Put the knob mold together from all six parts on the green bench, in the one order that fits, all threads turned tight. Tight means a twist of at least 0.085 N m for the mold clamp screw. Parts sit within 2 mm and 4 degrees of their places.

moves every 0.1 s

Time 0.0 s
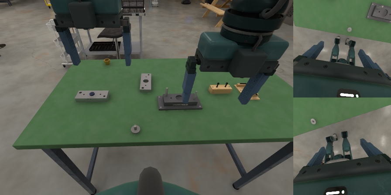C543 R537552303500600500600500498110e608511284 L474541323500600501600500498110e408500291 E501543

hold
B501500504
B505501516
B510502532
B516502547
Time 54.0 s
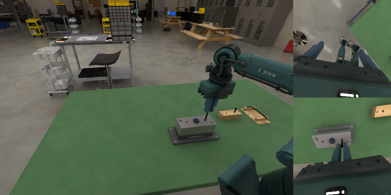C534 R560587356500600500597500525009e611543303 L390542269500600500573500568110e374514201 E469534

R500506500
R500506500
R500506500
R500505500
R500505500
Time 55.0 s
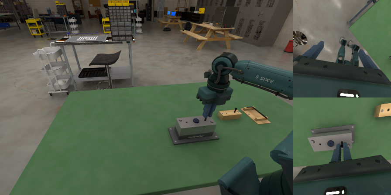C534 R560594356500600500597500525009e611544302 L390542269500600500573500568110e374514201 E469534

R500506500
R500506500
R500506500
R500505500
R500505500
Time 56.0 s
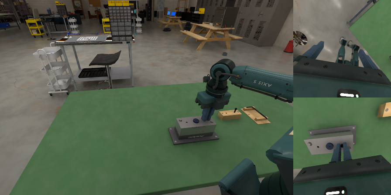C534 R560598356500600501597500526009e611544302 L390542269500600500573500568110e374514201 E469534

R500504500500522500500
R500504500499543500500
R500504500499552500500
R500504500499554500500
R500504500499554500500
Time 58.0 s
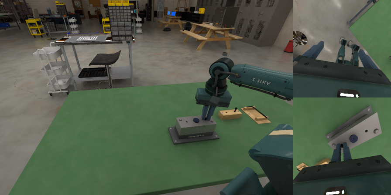C534 R560598357500600499404501529009e611543303 L390542269500600500573500568110e374513201 E469534

R500503500500554500500
R500503500499554501500e501504499 Le499500500
R500503500499554501500
R500503500500557500500
R500503500500556500500
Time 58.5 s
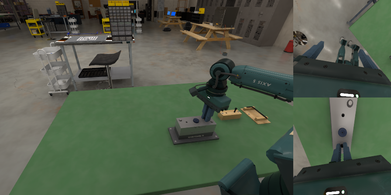C534 R560598357500600500461500592009e611544303 L390542269500600500573500568110e374514201 E469534

R500503500499553500500
R500503500499554500500
R500503500499551500500
R500503500500533500500
hold
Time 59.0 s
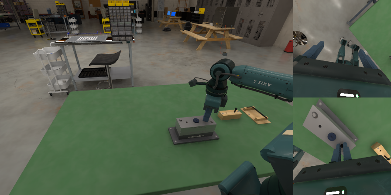C534 R560598357500600500544500590009e611543302 L390542269500600500573500568110e374514201 E469534

hold
hold
R500500500
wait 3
R500500500500500500510
R500500500500500500506
hold
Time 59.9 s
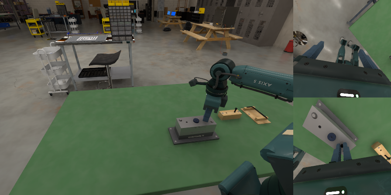C534 R560598356500600500544500590009e611543302 L390542269500600500573500568110e374514201 E469534

hold
hold
hold
R500501500500492500500
R500502500500471500500
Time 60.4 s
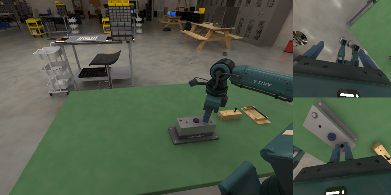C534 R560598356500600500541500591015e611543302 L390542269500600500573500568110e374514201 E469534

R500503500500453500500
R500502500500445500500
R500500501500444501500
R500499501500444501500
R500500500501444500500
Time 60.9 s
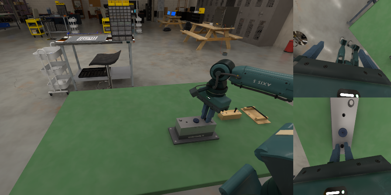C534 R560599357499600499450500587015e611543302 L390542269500600500573500568110e374514201 E469534

R500500500501444500500
R500500500501444500500
R500499500501444500500
R500499500501444500500
R500500500500444500500
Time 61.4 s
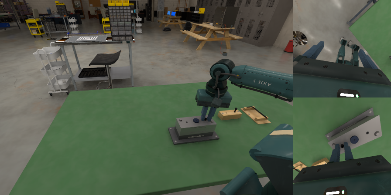C534 R560598357500600500400500503015e611543302 L390542269500600500573500568110e374514201 E469534

R499500500500444500500
R500500500501444500500e500502500
R500500500501444500500
R500499500500444500500
R500499500500444500500
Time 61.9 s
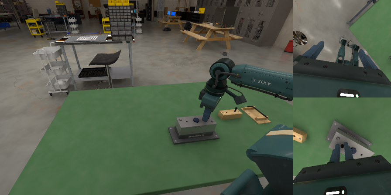C534 R560598357500600500445500416015e611542303 L390541269500600500573500568110e374514201 E469534

R500500500500444500500
R500500500501444500500
R500500500501444501500
R500500500500444500500
R500499500500444500500
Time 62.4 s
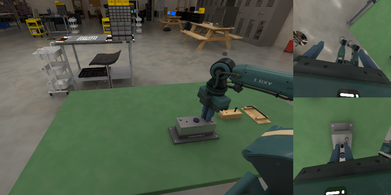C534 R560598357500600500533500406015e611542303 L390541269500600500573500568110e374514201 E469534

R499500500500444500500
R500500500500444500500e500503500 Le499500500
R500499500501444500500
R500499501501442501500
R500501499500443500500
